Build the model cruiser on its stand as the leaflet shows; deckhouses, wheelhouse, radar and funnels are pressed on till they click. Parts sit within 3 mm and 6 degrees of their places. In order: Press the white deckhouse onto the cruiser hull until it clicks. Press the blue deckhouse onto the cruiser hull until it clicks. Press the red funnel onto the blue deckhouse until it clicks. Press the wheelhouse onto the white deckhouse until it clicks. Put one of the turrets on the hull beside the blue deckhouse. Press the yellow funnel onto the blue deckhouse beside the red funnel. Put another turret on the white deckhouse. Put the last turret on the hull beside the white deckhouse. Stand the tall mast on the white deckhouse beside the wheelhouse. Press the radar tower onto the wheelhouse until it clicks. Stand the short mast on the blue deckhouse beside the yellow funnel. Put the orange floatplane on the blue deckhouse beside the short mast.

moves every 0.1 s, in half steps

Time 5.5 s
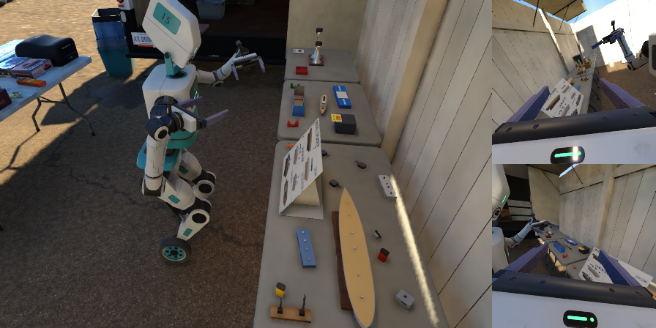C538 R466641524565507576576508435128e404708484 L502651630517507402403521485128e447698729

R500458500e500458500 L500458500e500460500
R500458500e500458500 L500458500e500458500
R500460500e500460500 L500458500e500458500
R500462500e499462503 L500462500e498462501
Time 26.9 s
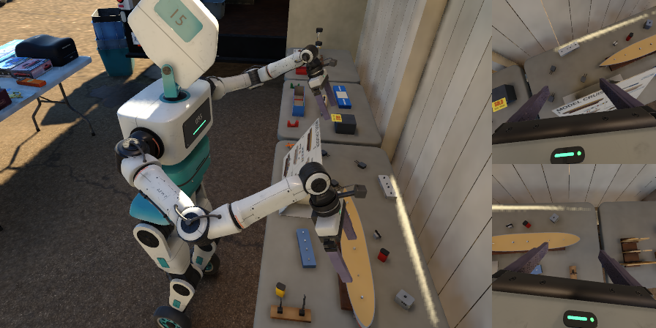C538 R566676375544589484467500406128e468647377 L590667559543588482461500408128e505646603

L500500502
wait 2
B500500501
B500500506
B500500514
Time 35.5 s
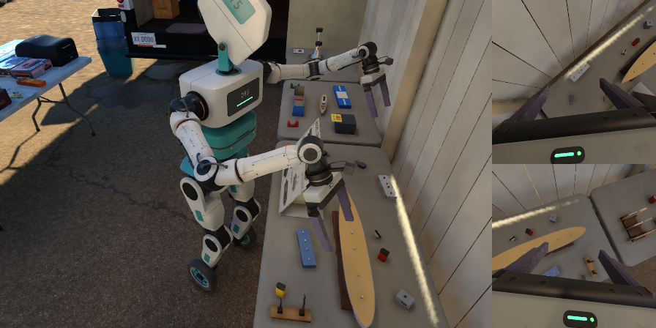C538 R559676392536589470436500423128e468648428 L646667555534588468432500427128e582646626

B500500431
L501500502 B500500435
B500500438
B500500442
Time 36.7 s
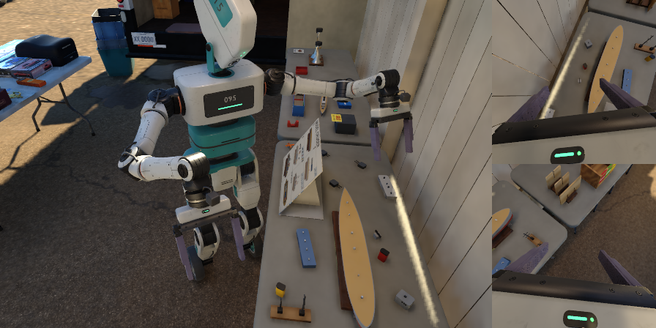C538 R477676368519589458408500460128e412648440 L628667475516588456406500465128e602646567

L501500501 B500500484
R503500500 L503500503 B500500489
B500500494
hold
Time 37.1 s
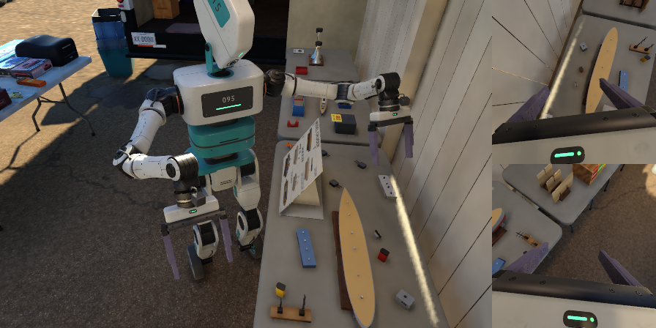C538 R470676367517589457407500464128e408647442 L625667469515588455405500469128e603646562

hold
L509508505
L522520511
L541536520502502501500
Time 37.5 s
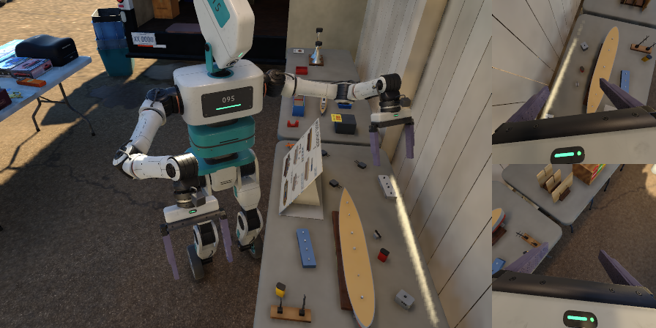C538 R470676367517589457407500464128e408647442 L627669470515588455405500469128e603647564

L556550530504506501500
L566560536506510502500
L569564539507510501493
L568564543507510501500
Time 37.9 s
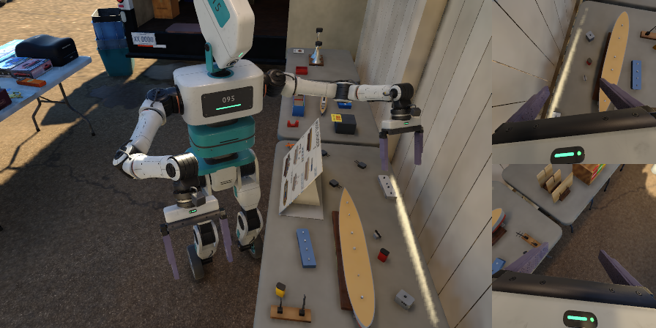C538 R470676367517589457407500464128e408647442 L641681477511590458403500475128e603648568

L564566548507510501483
L560568552507510501500
L556568554507510501477
L550568559508512499500
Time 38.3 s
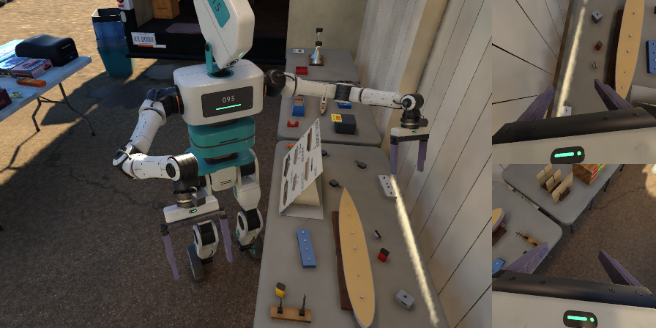C538 R470676367517589457407500464128e408647442 L655696489506593463401499483101e602649570

L543568564508512499491
L536568571508510499500
L531566574508510499490
L521566579508510499500
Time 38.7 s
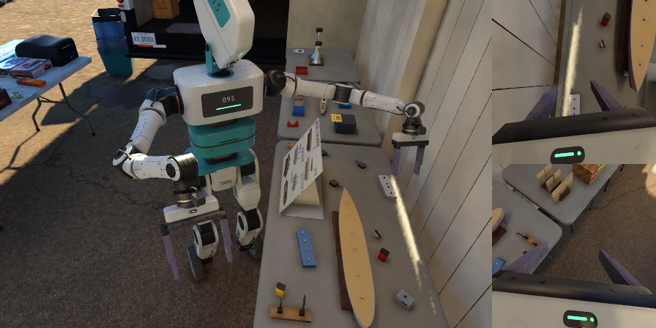C538 R470676367517589457407500464128e408647442 L663711504503595468400500492082e602651572

L513564583508510499500
L506564585508512499500
L503564582507512501500
L501566578507510501500
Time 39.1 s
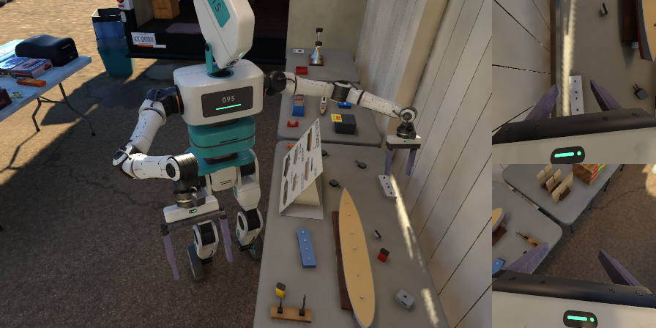C538 R470676367517589457407500464128e408647442 L665726522500596473400500501082e601651579

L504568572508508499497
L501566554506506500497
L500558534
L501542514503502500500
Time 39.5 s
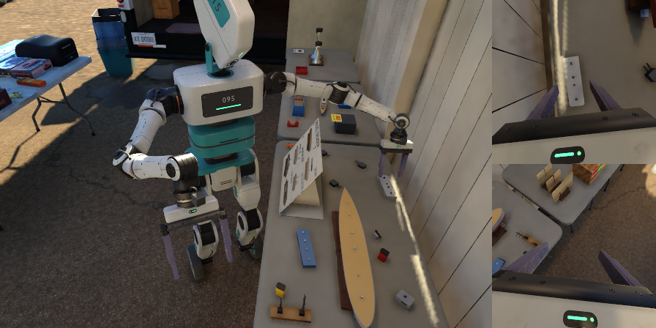C538 R470676367517589457407500464128e408647442 L665740534499597477400500505079e600655580

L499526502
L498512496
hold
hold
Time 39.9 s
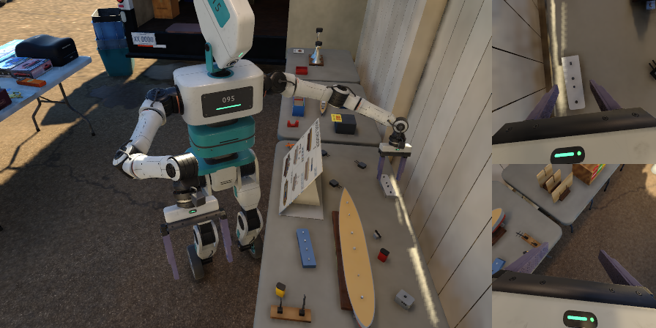C538 R470676367517589457407500464128e408647442 L665743535499597478400500506079e600657579

hold
hold
L502494510
L503488524
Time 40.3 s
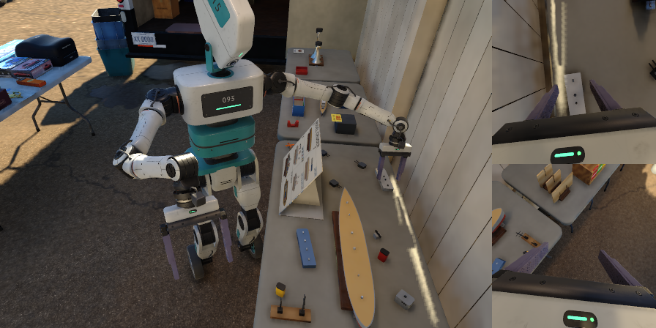C538 R470676367517589457407500464128e408647442 L665743535499597478400500506079e600656579

L503482542
L504480556
L505492552
L504510538
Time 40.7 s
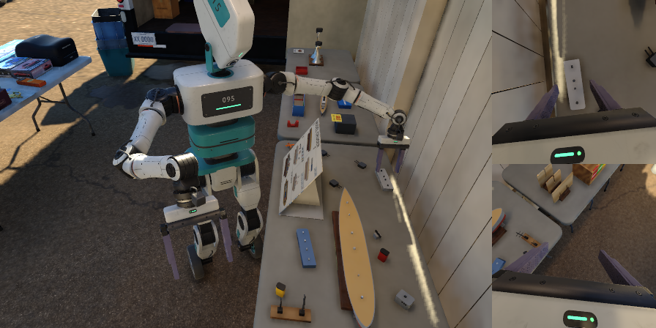C538 R470676367517589457407500464128e408647442 L666740546499597478400500506079e599652585

L503520518499498502500
L500518503
L498510496500500500500
hold
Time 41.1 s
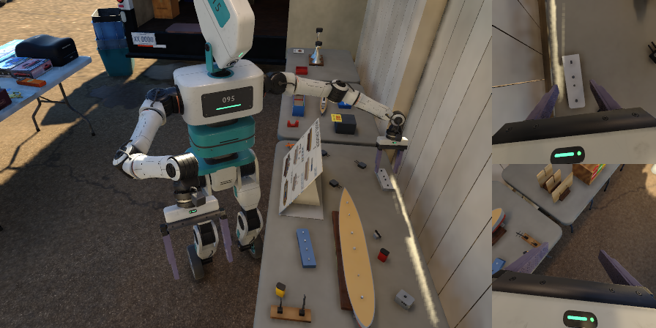C538 R470676367517589457407500464128e408647442 L666743548499597477400500505079e599654584

hold
hold
L502512501500500500493
L502526501
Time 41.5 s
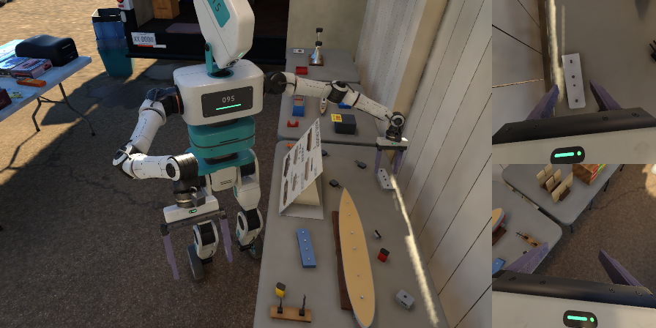C538 R470676367517589457407500464128e408647442 L666745548499597477400500505079e599655584

L500536494
L501540493501502498500
L500534494
L500522494
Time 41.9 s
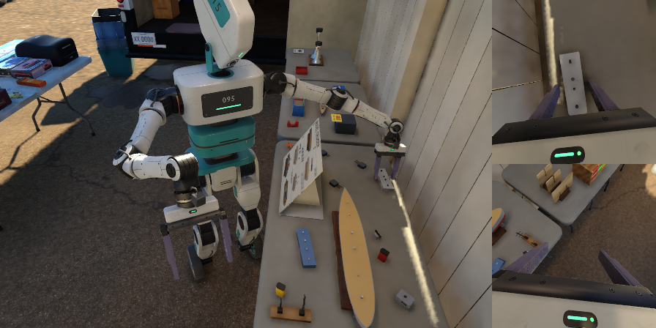C538 R470676367517589457407500464128e408647442 L666752547499597478400500506072e598660579

L500510497
L500504500
hold
L500500500500500500464
hold
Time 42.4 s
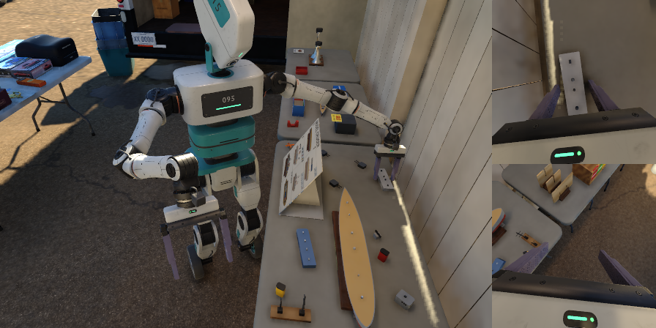C538 R470676367517589457407500464128e408647442 L666753547499597478400500506072e598661578

hold
hold
hold
hold
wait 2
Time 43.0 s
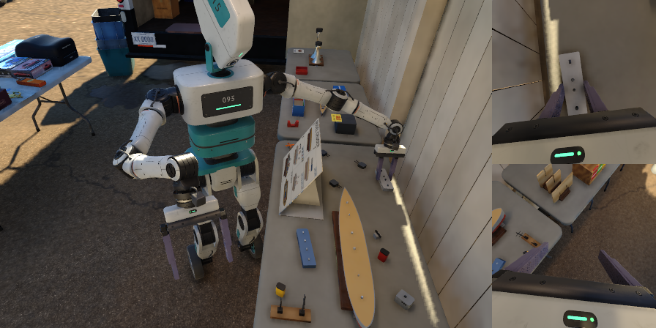C538 R470676367517589457407500464128e408647442 L666753546499597478400500506047e598661578

L500486500
L500468497
L496450478
L488440453
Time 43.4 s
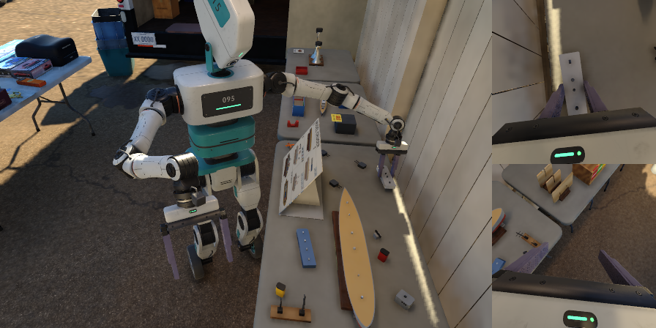C538 R470676367517589457407500464128e408647442 L666747544499597478400500506047e599657582

L479448429
L472462410499502502500
L473472400
L473478397500502500500
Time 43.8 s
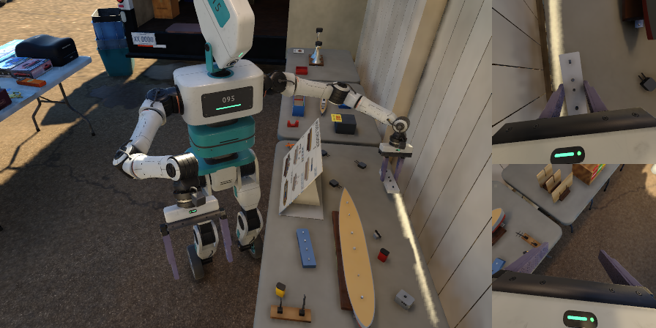C538 R470676367517589457407500464128e408647442 L660737523498598478400500507047e600654580

L469482399500502500500
L466482402498504499500
L462484403
L454484407
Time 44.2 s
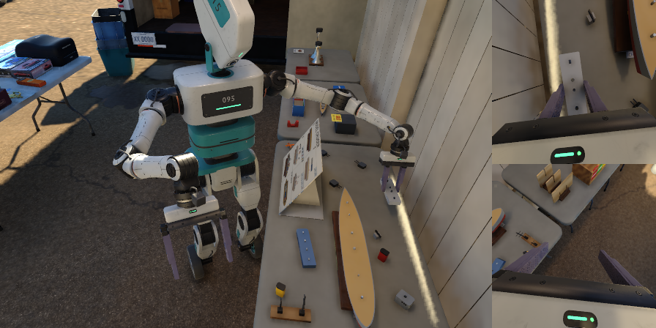C538 R470676367517589457407500464128e408647442 L652734502498597478400500509047e600658571

L445482410499502502500
L439482415499504502500
L432484420
L427484426500502500500
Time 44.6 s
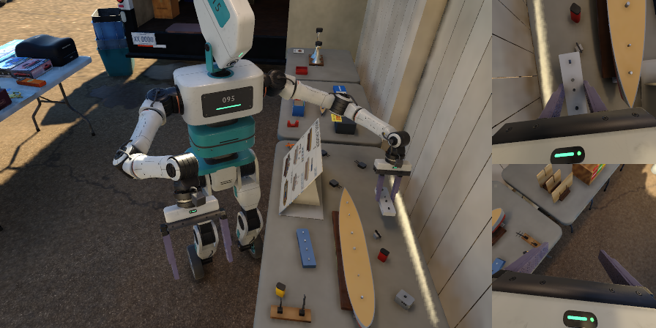C538 R470676367517589457407500464128e408647442 L638730483498597478401500511047e600660563

L420482433500504500500
L415482437
L412484442
L410488445500502503500
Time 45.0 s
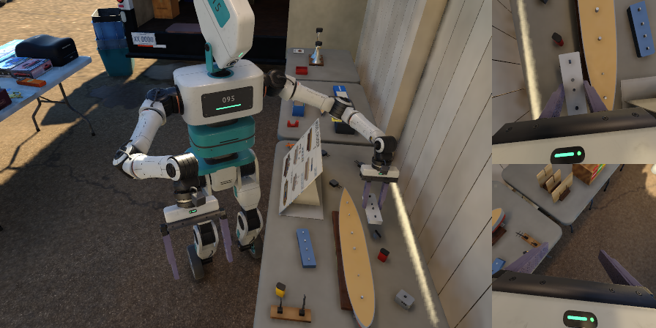C538 R470676367517589457407500464128e408647442 L619726470498597478401501512047e599662557

L411490447499504502500
L413496448
L425506456500502500500
L442516466
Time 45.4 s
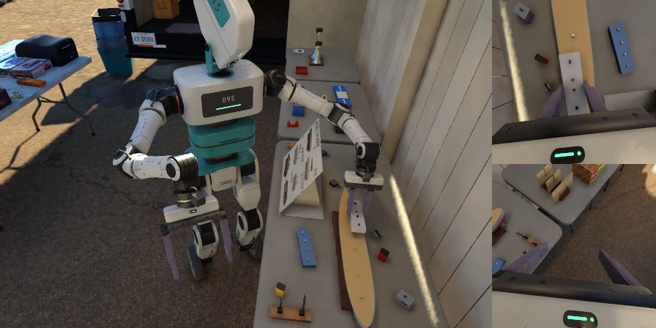C538 R470676367517589457407500464128e408647442 L601726459497597478401501514047e596665550

L466522481
L488520492
L498512499
hold
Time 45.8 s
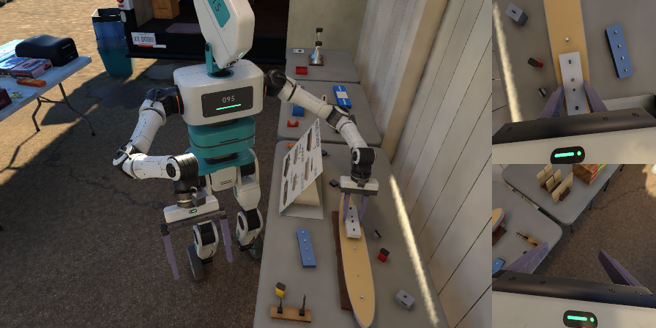C538 R470676367517589457407500464128e408647442 L598730457497597478401500514047e595667547

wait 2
L500502500
L500504500
L498504499
L500504500501498498500
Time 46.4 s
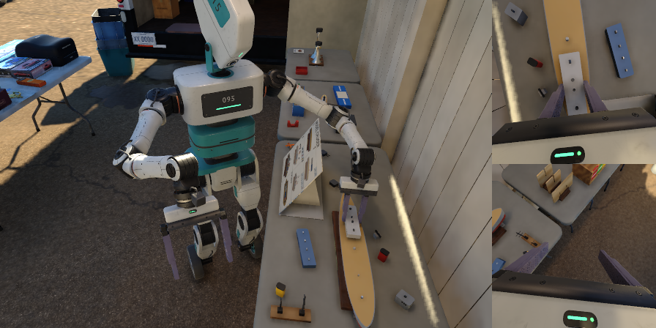C538 R470676367517589457407500464128e408647442 L598730457497597478401500514047e595667547

L500506500e495508496
L500508500500500500500
L500510500
L502510501
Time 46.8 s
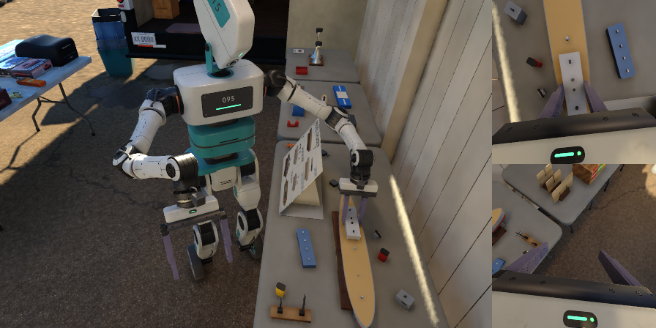C538 R470676367517589457407500464128e408647442 L598732457497597478401501514047e594669547

L500512500
L500512500
L500516500
L502522501
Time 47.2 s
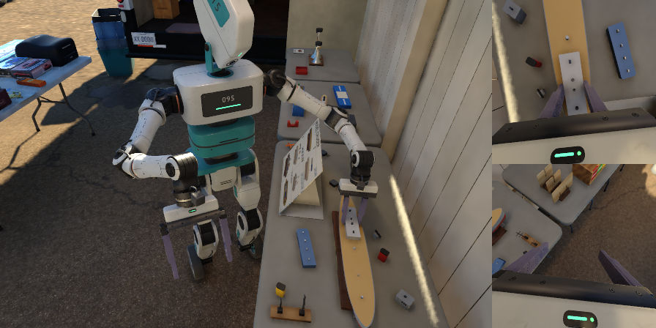C538 R470676368517589457407500464128e408647442 L598733457497597478401500514047e594669547

L500526503
L500532503
L500536503
L500540503
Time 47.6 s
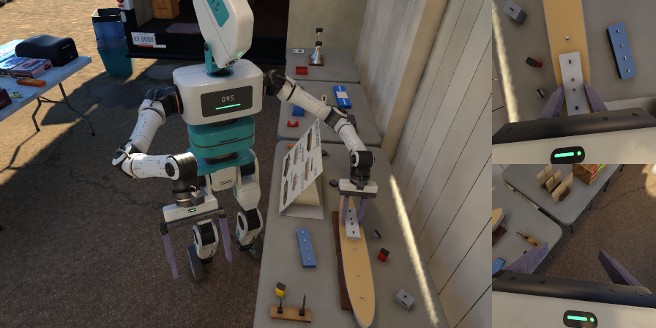C538 R470676368517588457407500464128e408647442 L598733457497597477401500514047e594669547

L500544503
L500550503
L500554503
L501506498503500500500
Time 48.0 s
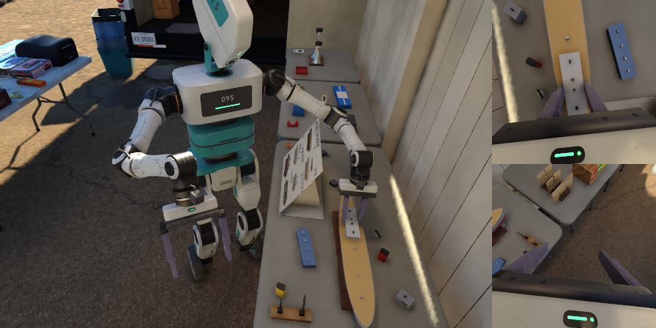C538 R470676368517588457407500464128e408647442 L598733457497597476401501514047e594669547

hold
L501506498
hold
R501502498
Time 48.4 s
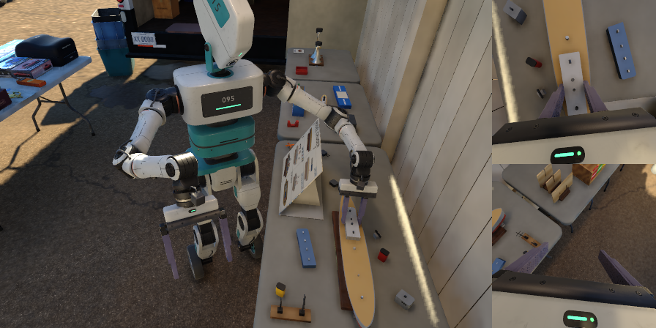C538 R470676368517589457407500464128e408647442 L598733457497597477401500514047e594669547

hold
L500504500
L500502500
L500500500
hold
hold
L500500500503500500517
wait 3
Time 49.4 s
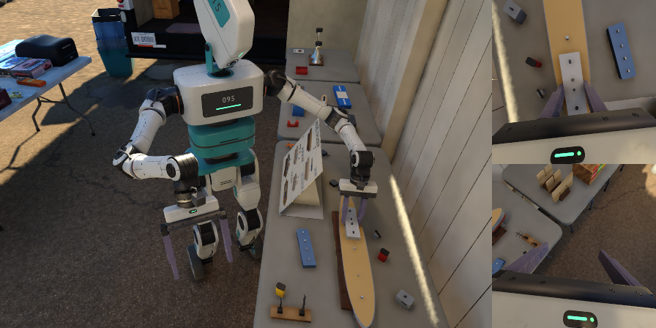C538 R470676367517589457407500464128e408647442 L598733457497597477401500514047e594669547

hold
hold
hold
hold
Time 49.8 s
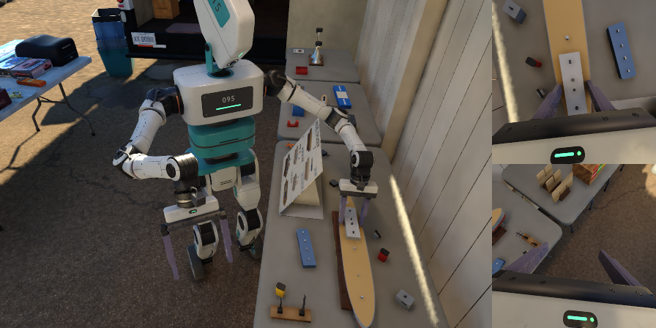C538 R470676367517589457407500464128e408647442 L598733457497597478401500514064e594669547

L500494503
L500482506
L501460508
L498434511
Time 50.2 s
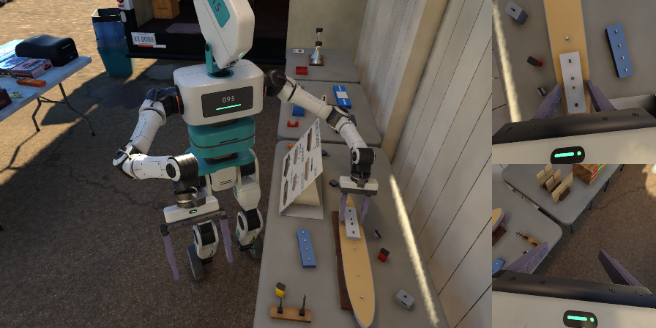C538 R470676367517589457407500464128e408647442 L598728458497598478401500514064e595667548

L491414511497502500500
L475404502492504501500
L464400493487506502504
L458402487486506504500
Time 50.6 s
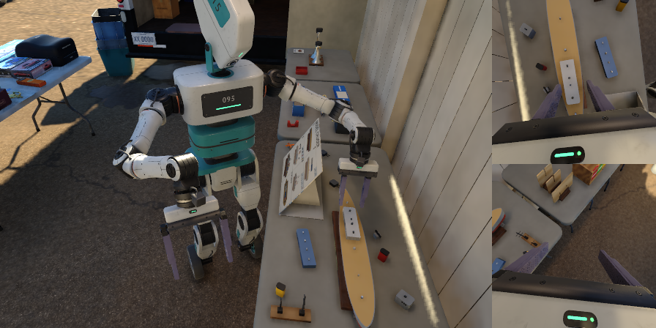C538 R470676367517589457407500464128e408647442 L593708459496596472401501516064e598661550

L454404486488506505506
L451406484488506505500
L453412483487504502500
L459426486490504502500
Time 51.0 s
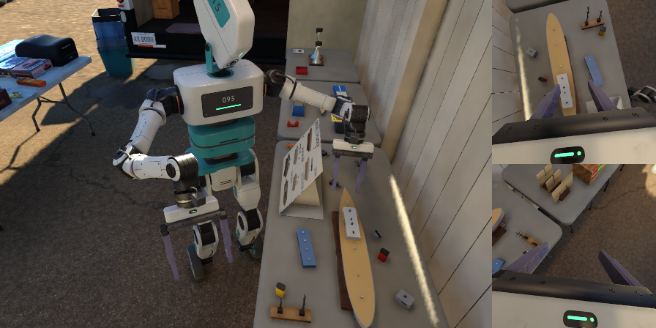C538 R470677367517589457407500464128e408647442 L583687455493593463402501520070e599656548

L468444491493504502500
L480462493
L488478495
hold
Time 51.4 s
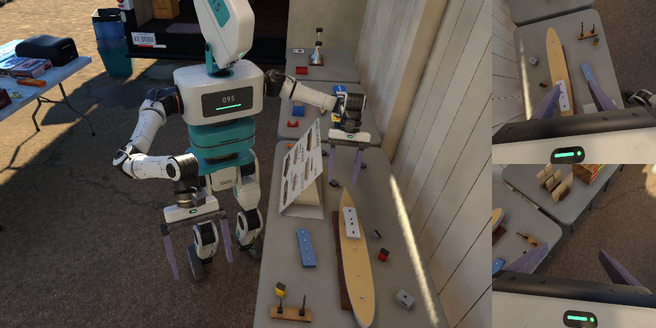C538 R470676367517589457407500464128e408647442 L578678454492591460402500521070e598654544

hold
hold
hold
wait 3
B497500500
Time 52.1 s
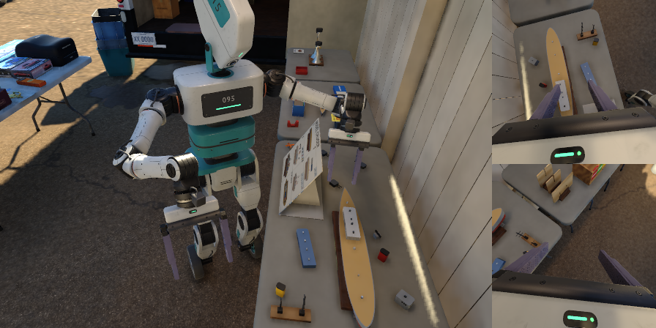C538 R470676367517589457407500464128e408647442 L578678454492591460402500521070e598654544

B486500500
B472500501
L498496506 B464500501
B467500500
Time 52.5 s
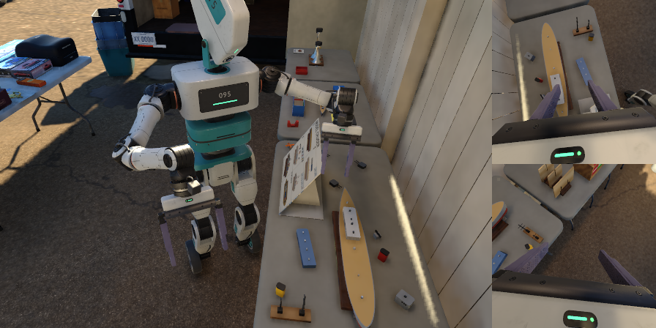C538 R466676379517589457407500464128e404647452 L574677466492591460402500521070e594654553

B481500500
B495500496
B502500485
B502500471
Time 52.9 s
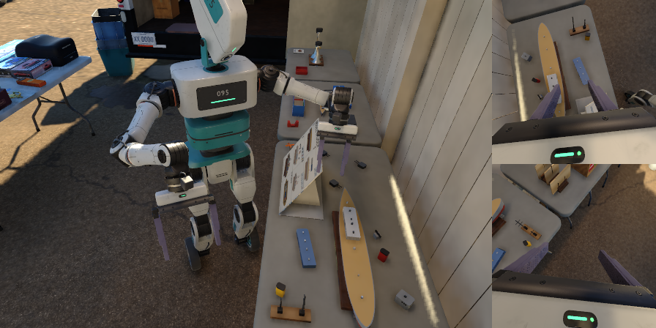C538 R459677381515589456406500466128e400648457 L570678464490591460403500524070e592654556

R494498500 L497498500 B501500457
L496498499 B500500445
R497500500 B499500436
B499500431
